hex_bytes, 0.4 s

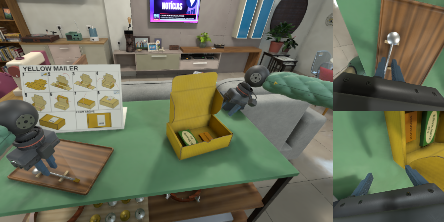R 288 418 610, -40 91 8, -88 -36 -32, 90. L -368 450 308, 0 100 0, 24 0 97, 17. Camera 498, 2 57 82, 100 -3 0

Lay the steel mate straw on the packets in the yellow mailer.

8008018018008008002DF8068078B3800800800D87
